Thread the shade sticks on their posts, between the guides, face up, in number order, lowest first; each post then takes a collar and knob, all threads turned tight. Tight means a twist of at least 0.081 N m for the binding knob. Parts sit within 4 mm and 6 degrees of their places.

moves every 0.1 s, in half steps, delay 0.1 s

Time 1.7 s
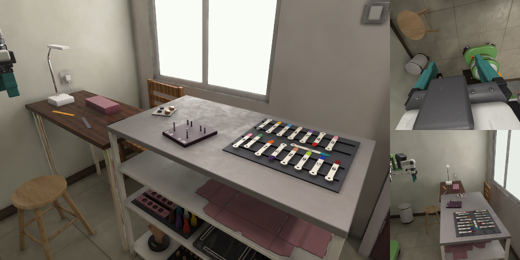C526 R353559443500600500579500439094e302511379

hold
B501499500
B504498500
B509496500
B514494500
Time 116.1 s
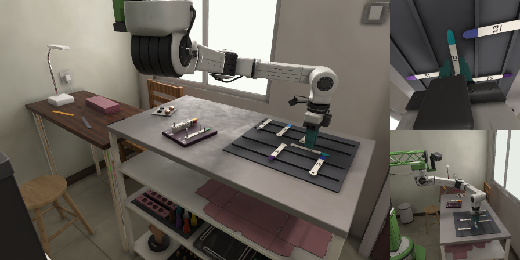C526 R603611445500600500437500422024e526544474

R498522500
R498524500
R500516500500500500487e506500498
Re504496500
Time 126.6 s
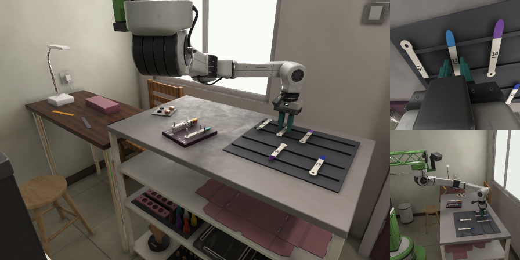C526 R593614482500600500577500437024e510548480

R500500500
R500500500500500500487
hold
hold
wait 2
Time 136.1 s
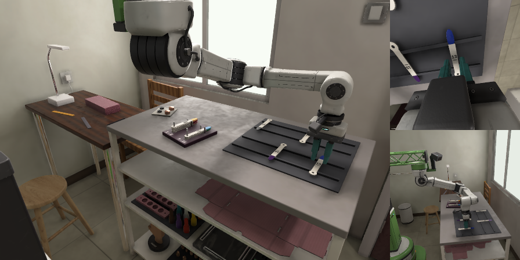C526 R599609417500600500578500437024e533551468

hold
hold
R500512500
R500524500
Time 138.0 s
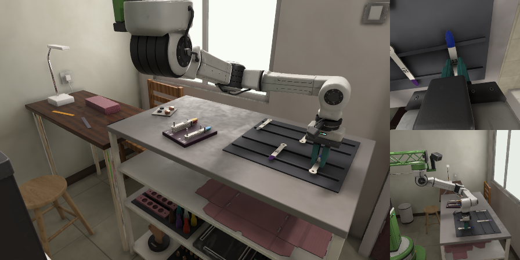C526 R599612418500600500578500437015e532553467

R467436518500502500500
R442442534500504500500
R423460546500504502500
R413480552500504502500e413494542
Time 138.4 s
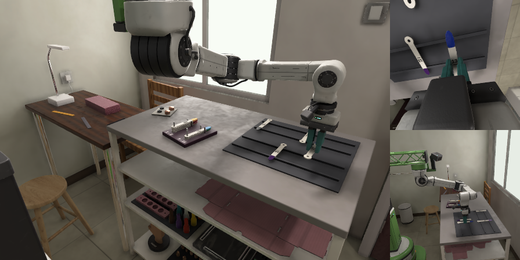C526 R592600422501600500577500436015e527547473

R409494553500506502500e401496541
R407500553e396500533
R407500553500504502500e392498528
R408500555500506502500e387494522
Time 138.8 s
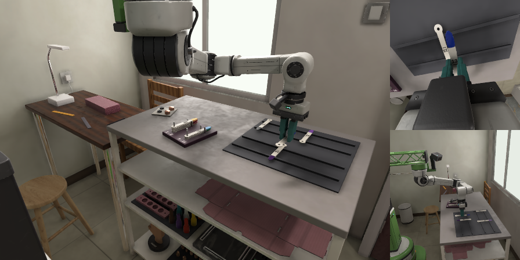C526 R573597433500600500575500433015e507546481

R410498555500506500500
R409500553500504500500
R409500553500504502500
R410500555500506502500e383486490
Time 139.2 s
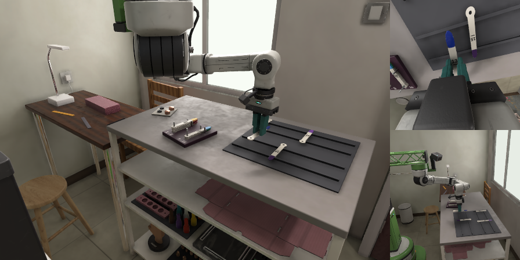C526 R554597445501600500572500431015e482546485

R408500555e378480483
R408498555500504500500e380482472
R409500553500506500500e383484464
R409500553500506502500e393480459
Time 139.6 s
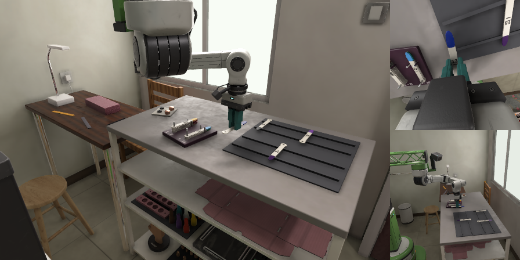C526 R535597456500600500570500428015e456543481

R409498553500504502500e396478453
R410500555500504500500e400480445
R417502550500504500500
R431506541
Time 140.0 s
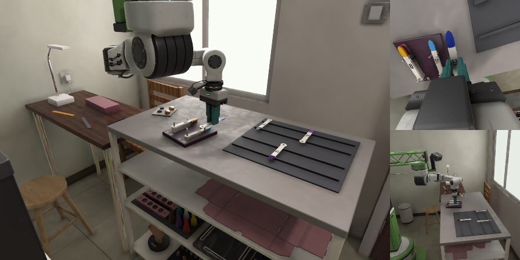C526 R516597468500600500567500426015e433539471

R450510528500502502500
R469514518
R487514509
R496510502
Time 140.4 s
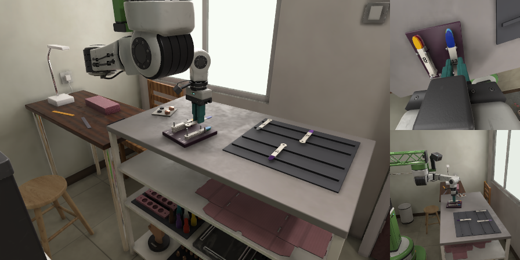C526 R504600475500600500565500424015e423538463

R500506500
hold
hold
hold
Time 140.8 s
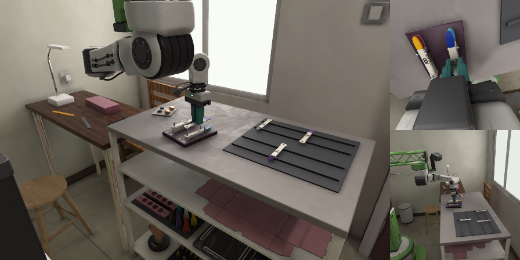C526 R504601475500600500565500424015e422539463

R500502500
R500504500
R498508500
R500510500
R500512500
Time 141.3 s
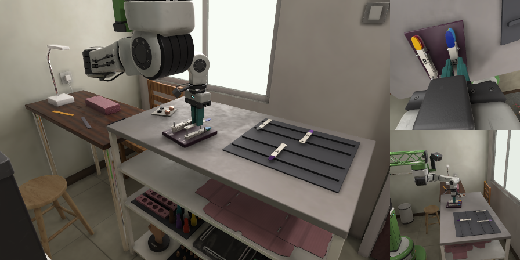C526 R504603475500600500565500424015e422539463

R500510498
R500510498
R500510500
R500512500
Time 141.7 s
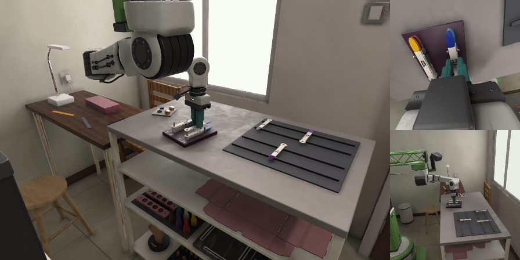C526 R504605475500600500566500424015e422541462

R500512500
R500512500
R500510500
R500510500
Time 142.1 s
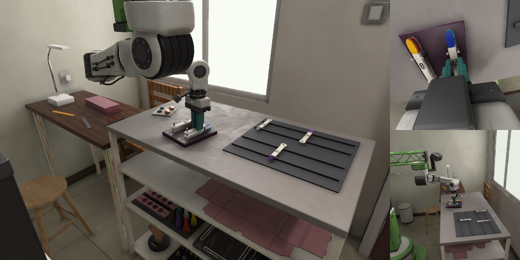C526 R504608475500600500565500424015e423542462

R500510500
R500512498
R500510500
hold
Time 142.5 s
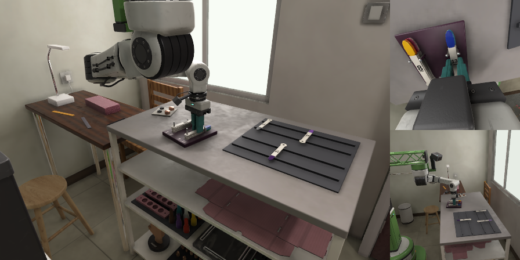C526 R504610475500600500565500424015e423544462

R500500500
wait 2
R500500500500502500510
R500500500500502500509
hold
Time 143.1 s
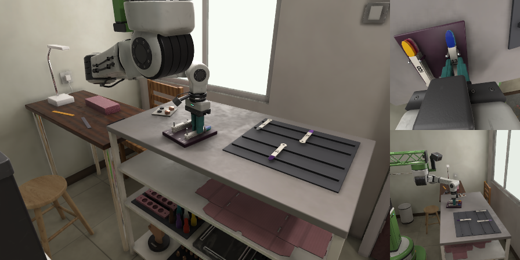C526 R504610475500600500565500424015e423544462

hold
hold
hold
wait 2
R500484500
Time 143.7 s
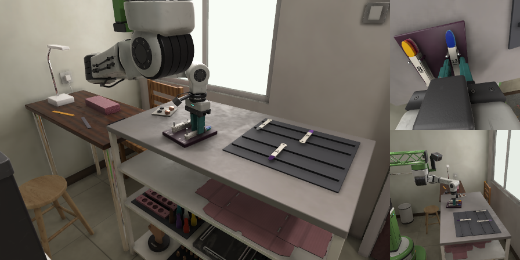C526 R504610475500600500565500424024e423544462

R502468500e496478506
R510450499500498500500e507470516
R526444496e520470527
R560454496500498500500
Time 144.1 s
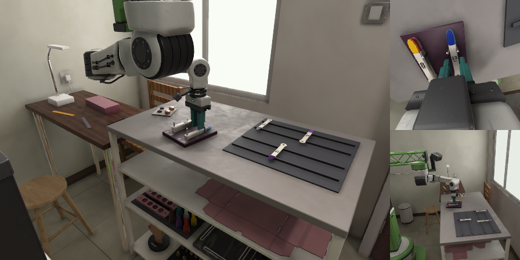C526 R505605475500600500565500424024e423540463

R588470494500496500500
R604486493500494500500
R606494493500494500500
R606500493500496498500e606506549
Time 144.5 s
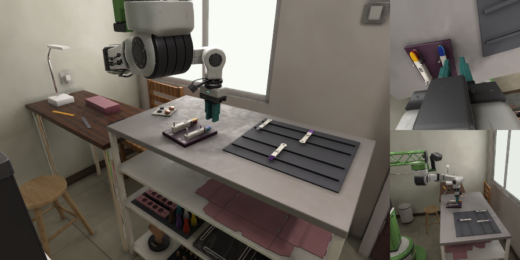C526 R521597474499600500567500426024e438539474

R604500493502496498500
R604498493502494500500
R606498493500494500500
R606500493500496498500
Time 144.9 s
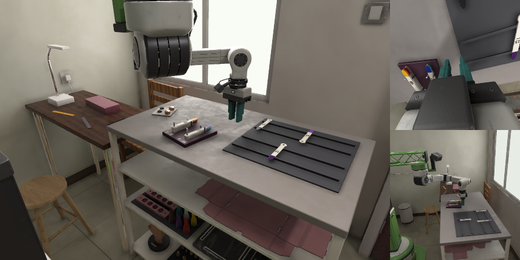C526 R543597472500600500570500429024e461540483

R606500493500496498500e605496513
R604500493500494500500
R604500495502494500500
R604500493502496498500
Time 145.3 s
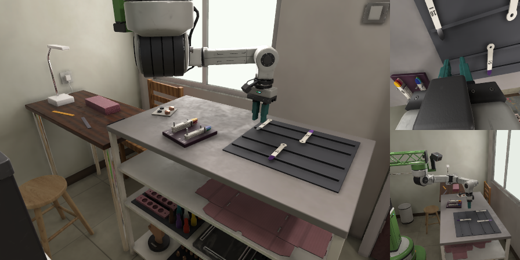C526 R566597471499600500573500431024e485540486

R606498493500496498500
R604498493500494498500e601494481
R604500495e599488477
R602510495502496498500e596490471
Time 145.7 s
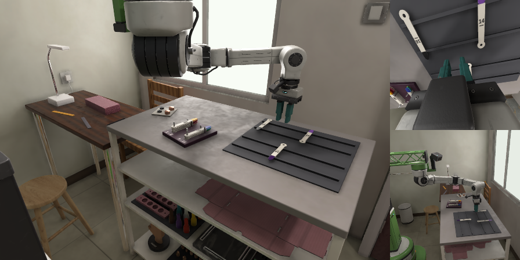C526 R588597469500600500575500434024e507540483

R598520495502494498500
R574534495
R546544499500498500500
R520540501
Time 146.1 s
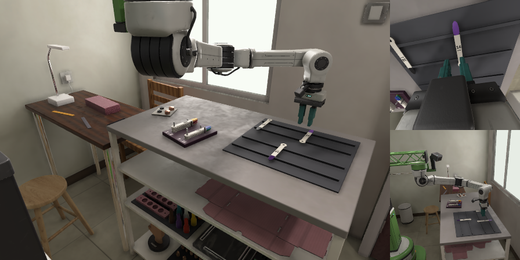C526 R607602467500600500578500437024e525539476

R508530501
R500518502
R498510500
R498504500
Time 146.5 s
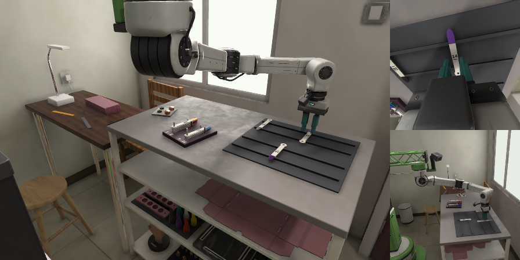C526 R610608467499600500578500437024e528543474

hold
hold
hold
R502512500
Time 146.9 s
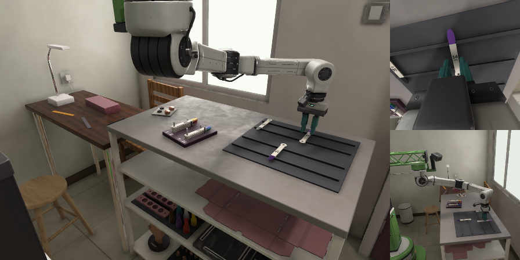C526 R610609467500600500578500437024e528543474

R502524500
R500524498
R500514500
R500508500
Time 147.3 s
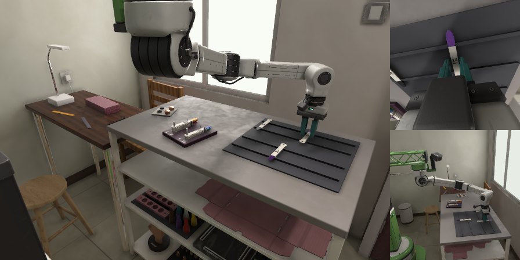C526 R610613467500600500578500437024e529545473

hold
hold
R500498500500500500487
hold
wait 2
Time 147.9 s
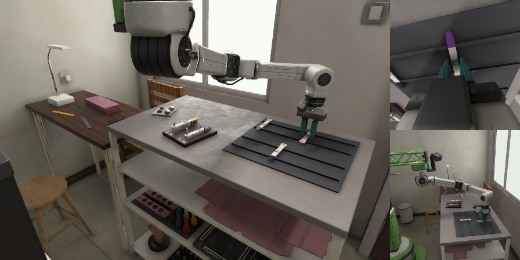C526 R610614467500600500578500437024e529546473

hold
hold
R498498500
R498484500500500500495
R498468500500500500504
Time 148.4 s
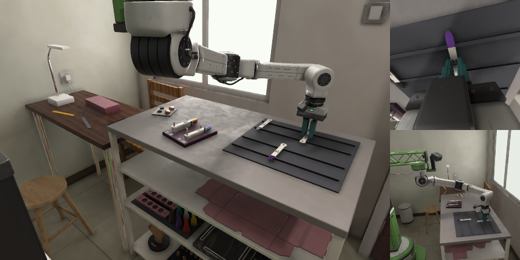C526 R610614467500600500578500437015e529546473

R488446501e487472515
R472434500500502500500e472464524
R440438502500504500500e440468536
R412454504500504500500
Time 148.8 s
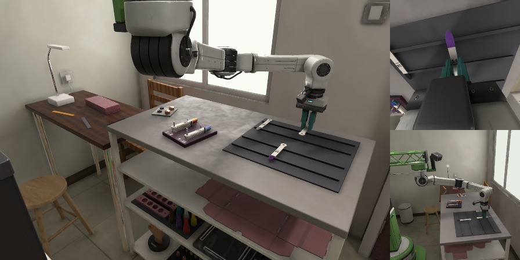C526 R607604468500600500577500437015e525541476

R394474507500504500500
R390490508498506500500
R386500506498506502500
R386500506500506502500e395504515
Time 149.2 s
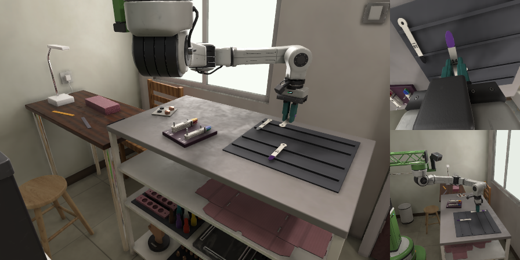C526 R587597469501600500575500434015e505540484

R386500506500506502500e392500510
R386500506e386498504
R386502506498504502500
R386500508498506502500
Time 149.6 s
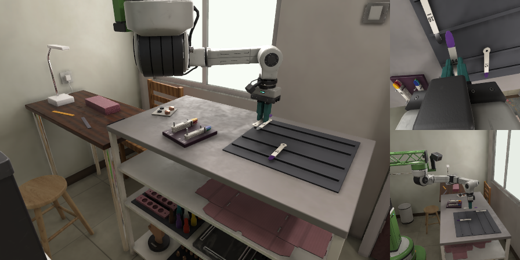C526 R563597471500600501573500431015e482540486

R386502508498506500500
R386500506500506500500e382494472
R388500506500506502500e385488466
R388500506500506502500e387490456
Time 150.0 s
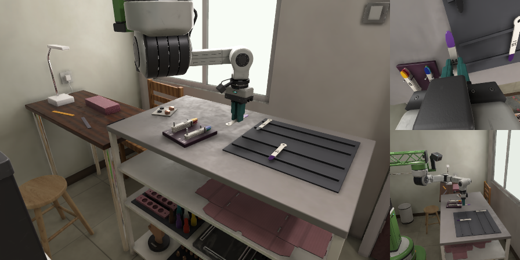C526 R539597472501600500570500428015e457540482

R388500508e386492446
R390502508500504500500e393488439
R406504505500506502500
R426506503
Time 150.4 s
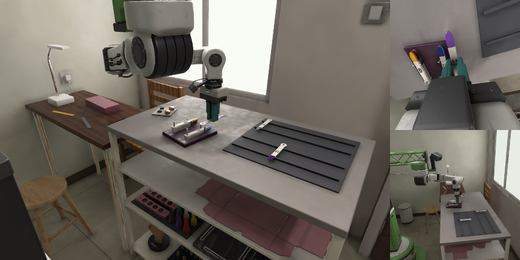C526 R516598474501600500567500426015e433538471

R452512503
R472514504
R488512501498502500500
R496508500
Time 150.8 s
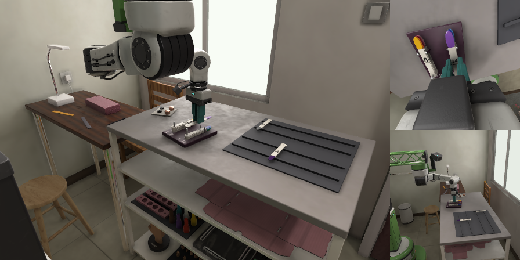C526 R504600475500600501566501425015e423538463

R500506500500500500500
hold
hold
hold
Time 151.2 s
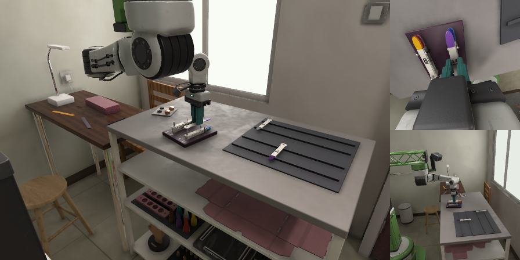C526 R504601475500600500565500424015e422539463

R500500500
R500504500
R500508500
R500510500
R500510500
R500510500
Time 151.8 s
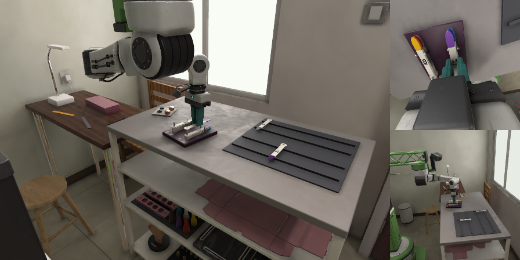C526 R504603475500600500565500424015e422540462

R500512500
R500512500
R500510500
R500510500
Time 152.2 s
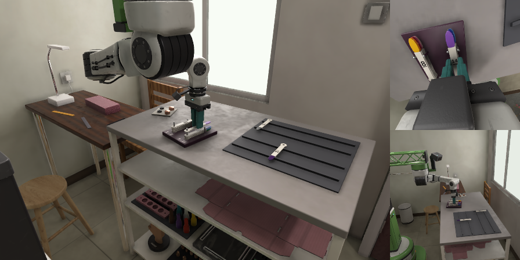C526 R504605475500600500565500424015e422541462

R500512500
R500512500
R500510498
R500510498
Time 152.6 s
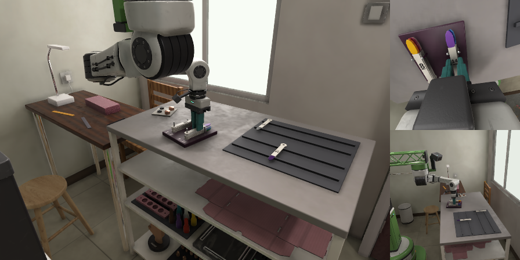C526 R504608475500600500565500424015e422543462

R500508500
hold
R500500500
hold
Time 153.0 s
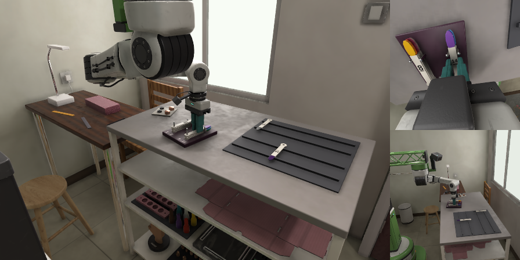C526 R504610475500600500565500424015e423544461

hold
R500500500500500500510
R500500500500500500509
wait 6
R500484500
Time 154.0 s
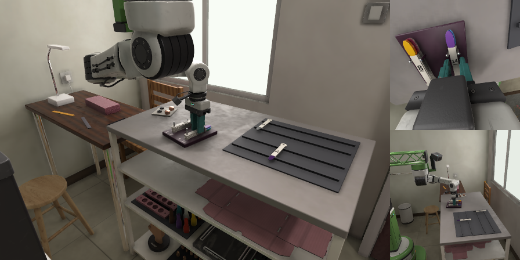C526 R504610475500600500565500424024e423544461

R502468500500502500500
R512450493500512500500
R525442486500528500500
R546456477500556500500e537464541
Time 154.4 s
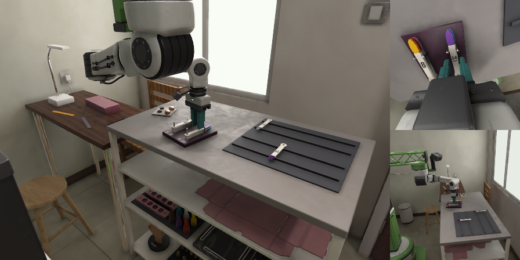C526 R505604475500600500563500422024e423541463

R566478467500580500500e560470554
R576492463500590500500
R576496463500592500500
R576498463500592500500
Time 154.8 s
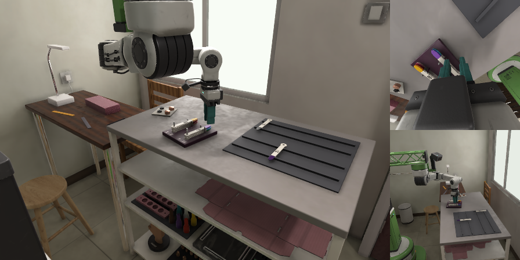C526 R517597468500600500516500401024e435535473

R576500463500592500500
R578500462500592500500e595490539
R578500462500592500500e597486535
R576500463500592500500e596484529
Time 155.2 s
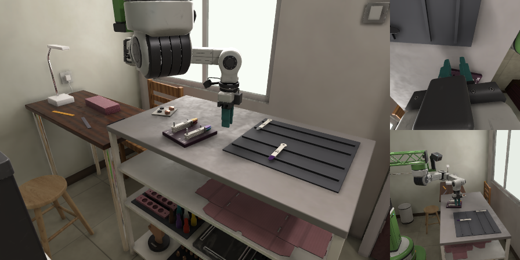C526 R533597460500600500450500413024e454533482

R576500463500592500500
R576498463500592500500
R576498463500592500500
R576498463500592500500
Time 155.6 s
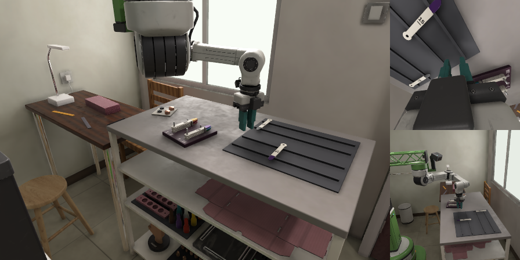C526 R549597452500600500407500464024e475530487

R576500463500592500500e594490499
R576508463500592500500e590492496
R572516465500588498500e584498490
R556532472500568498500
